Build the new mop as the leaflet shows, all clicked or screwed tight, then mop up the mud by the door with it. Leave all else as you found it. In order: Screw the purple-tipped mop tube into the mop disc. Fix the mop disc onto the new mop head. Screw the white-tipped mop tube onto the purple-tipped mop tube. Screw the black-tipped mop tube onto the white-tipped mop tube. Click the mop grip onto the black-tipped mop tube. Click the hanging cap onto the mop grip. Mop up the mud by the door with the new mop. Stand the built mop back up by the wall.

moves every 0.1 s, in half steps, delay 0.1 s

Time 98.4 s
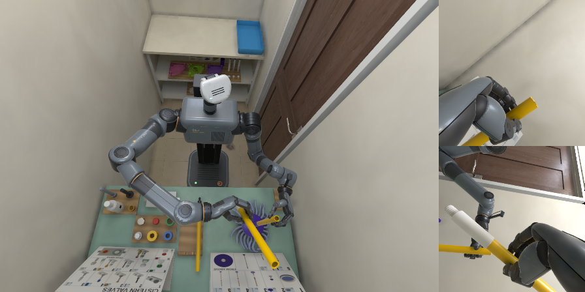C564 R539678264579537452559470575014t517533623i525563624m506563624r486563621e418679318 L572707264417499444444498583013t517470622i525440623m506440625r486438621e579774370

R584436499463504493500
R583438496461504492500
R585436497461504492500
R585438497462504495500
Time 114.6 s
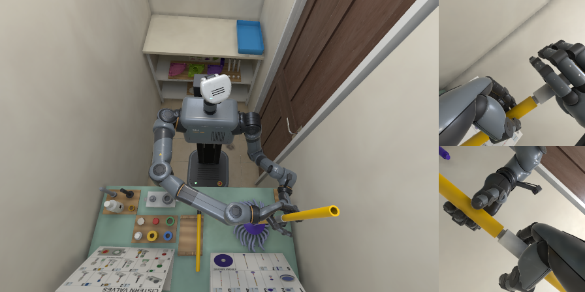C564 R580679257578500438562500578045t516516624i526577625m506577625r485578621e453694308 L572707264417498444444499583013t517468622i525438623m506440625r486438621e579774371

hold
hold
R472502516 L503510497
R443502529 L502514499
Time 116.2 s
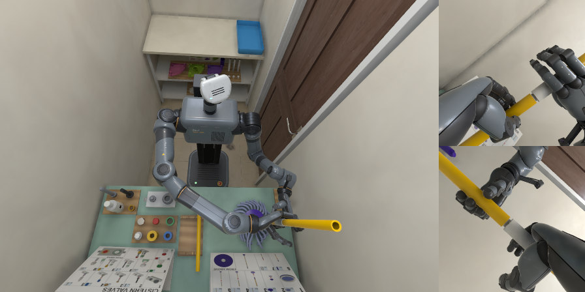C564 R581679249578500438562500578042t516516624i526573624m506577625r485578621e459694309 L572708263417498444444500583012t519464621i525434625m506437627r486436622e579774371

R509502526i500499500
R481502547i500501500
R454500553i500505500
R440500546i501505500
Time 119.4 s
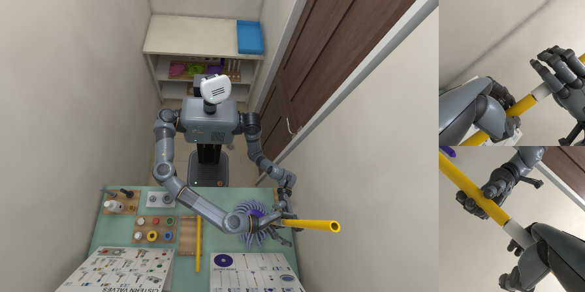C564 R581679249578500438562500578043t516516624i526573625m506577624r485578621e459694309 L572708263417498445445500583012t519465621i525434624m506437627r486436622e579775371

R511502526i500499500
R486502544i500501500
R482500532i500504500m500501500
Ri500505500
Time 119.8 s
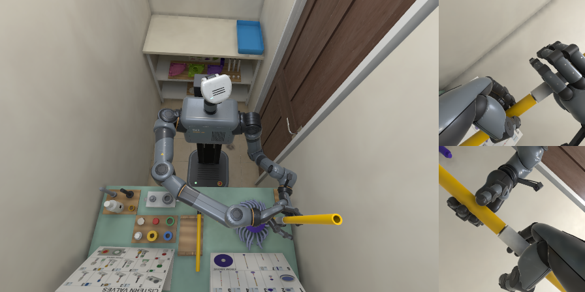C564 R579679256578500438562500578043t516516624i526573625m506577624r485578621e453694308 L572708264417498444444500583012t519465621i525435624m506438627r486436622e579775371

hold
R509502499
Ri500501500
hold
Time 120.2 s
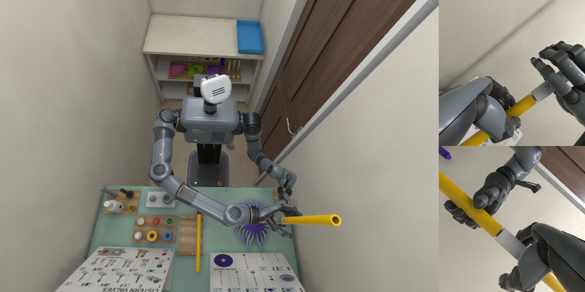C564 R580679256578500438562501578045t516516624i526577625m506578624r485578621e453694308 L572708264417498444444500583012t519465621i525435624m506438627r486436622e579775371

R497502510 L505510504
R491502531 L512510514
R485502550 L520510525
R484500558 L521512527
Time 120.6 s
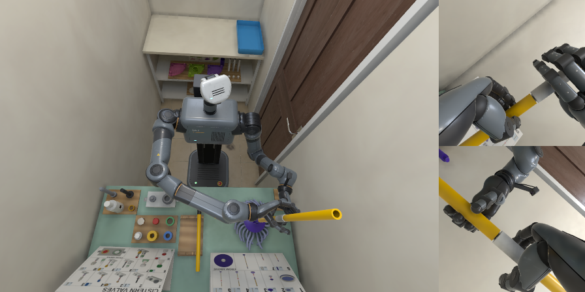C564 R578679260578500438562501578045t516516624i526577625m506578624r485578621e450694308 L573707266417498444444500583012t519465621i525435624m506438627r486436622e579775372

R477500533 L517512520
R465502491 L510514507i498528487m500523488r501512495
R468504461
R489504453m500499500
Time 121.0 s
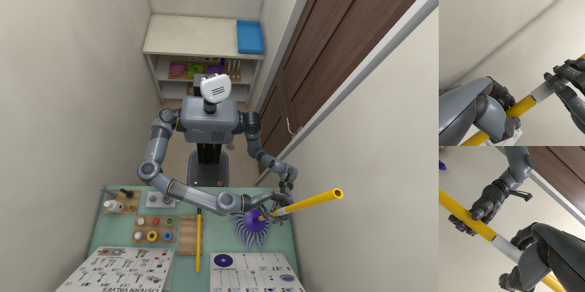C564 R571679264579500438562501579048t516516624i527581625m506580625r484580621e441695308 L574707270417497445445500583012t518465621i525435624m506437627r486436622e579775376

R510502453i500496500m500497500 Li498529486
R526502462i499493500m500496500r500497500
R533502466i499490500m500499500r500497500
R534502464i499489500r500499500
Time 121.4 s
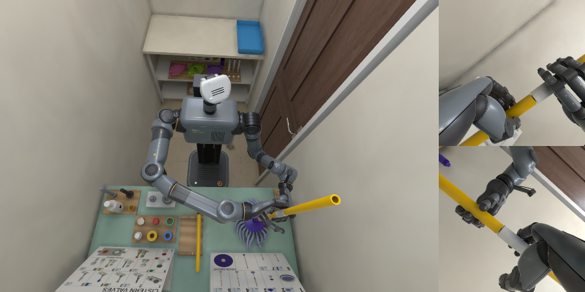C564 R576679259579500439561500579048t516516624i527583625m506577625r485577621e448695308 L574707269417497445445500583012t518465621i525435624m506437627r486435622e580775375

R533502466i499489500
R535502469500502500500i499489500r500501500
R538502478
R539502489
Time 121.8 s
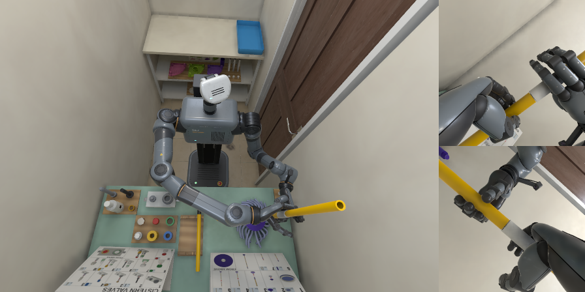C564 R582679256579500439561500579044t516516624i526576625m506577625r485577621e455694308 L574707269417498445445500583009t519462620i525434624m506438627r486436622e580775375

R522502509e512494502 Lt506461474i497532485m500522489r501509497
R490504533e466498496 Lt505469479i498526489m500512495
R461500546i500499500e435500495 Lt505473482i498525489m500507498r500501500
R440498553i500501500e421502497 Lt506473481i498528486m500507498r500502500
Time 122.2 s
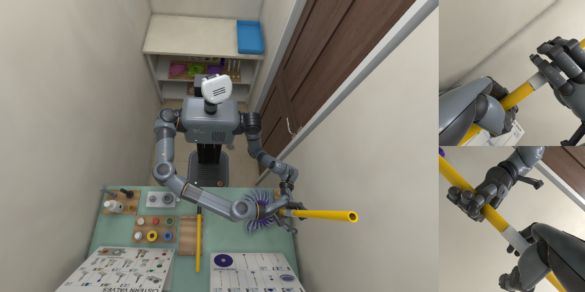C564 R585679261578501438562500578042t516516624i526572625m506577625r485578621e456694308 L576709270417498444444498583000t519447615i524443622m506455620r487447618e580775376

R434500532i500502500e427504500 Lt506472479m500508497
R440500492e443502503 Lt506470478i498528485r500502500
R459502462i500496499 L509500499i498528485m500508496r500502500
R487502454i499493499 Lt507470477i498529484
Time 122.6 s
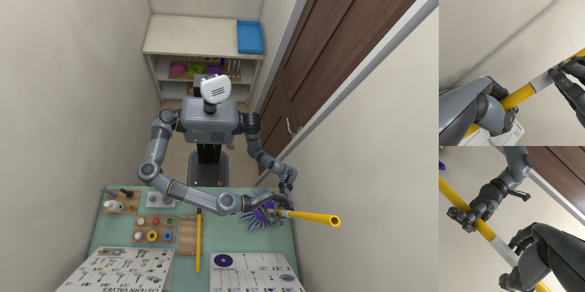C564 R572679264579500438562500579048t516516624i527582625m506578625r485578621e441694308 L575709269417499444444497583000t518447616i524443623m506456621r487450618e580775376

R509500459i499491499 Lm500512493r500502500
R523498467i499490499 L502494507
R528500471i499490499 Lt507470477r500502499
R533500475i499489499 L500494506i497530484r500502499
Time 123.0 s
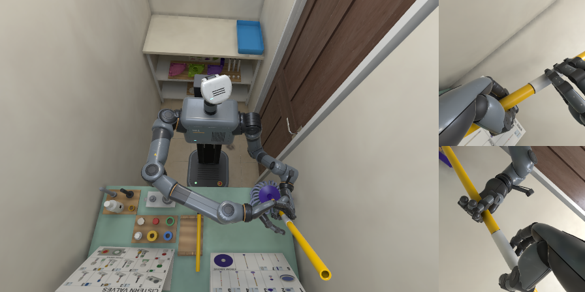C564 R576679257579500439561500579046t516516624i526579624m506578625r485578621e448694308 L576710269417499444444497583000t518447616i524443623m506458621r487452618e580775376

R534502477
R536502484 Lr500501500
R537500495i500497500
R536500505i500499500
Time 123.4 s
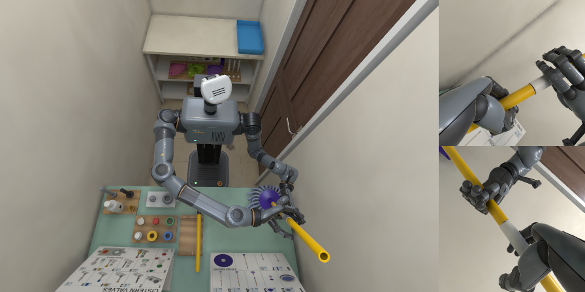C564 R584679254579500438562500579042t516516624i526572624m506578625r485578621e457694309 L576710269417498444444497583000t518447616i524443623m506458621r487453617e580775377

R520500523i500501500 Lm500510494r500501500
R491500541i500502501
R475498540i500503501 Lt507469476i497531483
R482498524i500503501 Lt506474481i498527486m500505495
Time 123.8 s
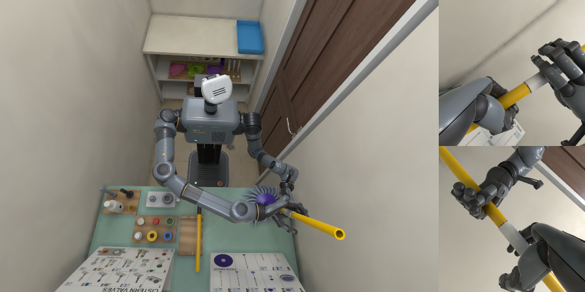C564 R584679261578500438562500578043t516516624i526574625m506578625r485578621e454694308 L576709270417498444444498583000t518447616i524443624m506459621r487454617e580775377

Ri500503500 Lt506471479i498529485m500510494
Lt507469476i497531483m500506495r500501500
Ri500502500
Lt507469475i497532482
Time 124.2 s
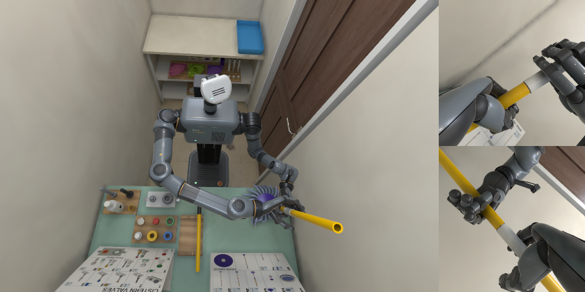C564 R584679262579500438562500579045t516516624i526577625m506578625r485578621e453694308 L576709270417499444444498583000t518446616i524443624m506461618r488455617e580775377

Ri500501500 Lr500501500
Lt507470475i498531482m500503497
Lt506474479i498528485m500501498
Ri500499500 Lt504478484i498525488m500499500r500499501
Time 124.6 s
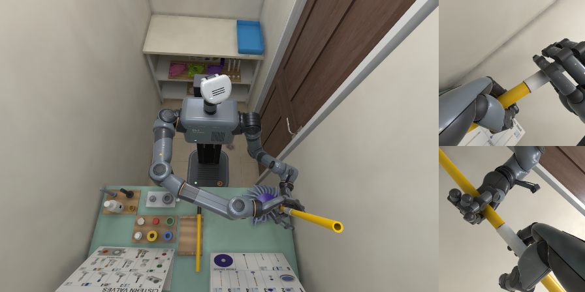C564 R583679262579500438562500579045t516516624i526578625m506578625r485578621e453694308 L576709270417499444444498583000t518446616i524443624m506461617r488455617e580775377

L495500496506500495500t502488490i499517493m500493503r499493502
L488502492514500490500t499514502i500497500m500480506r498482504
L485502489516500488500t498537505i502480502m500463507r498472503
L486504490517500486500t497540505i502477502m500465507r498479501
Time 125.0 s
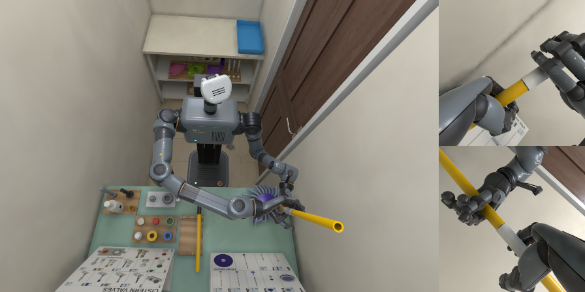C564 R583679262579500438562500579045t516516624i526578625m506578625r485578621e453694308 L574710268417508444444495582000t518457618i525437625m506444621r486438621e583774374

L485504489517500486500t497530504m500476503r499488500
L485502489516500488500t499512501i501493500r499492500
L490502493511500491500t500503501i500499499m500497500
Lt501500501i500501499
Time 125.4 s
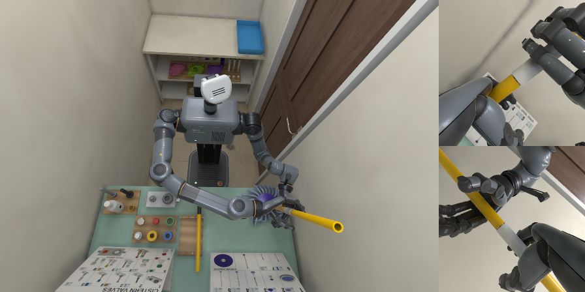C564 R584679262579500438562500579045t516516624i526578625m506578625r485578621e453694308 L571711266419521446443491582049t515486622i527420626m506421624r485423621e589770369

hold
hold
Lt501509501i500504500m500505501r501506500
Lt502514502i499510501m500508502r501510501
Lt502514502i498518497m500517495r501517496
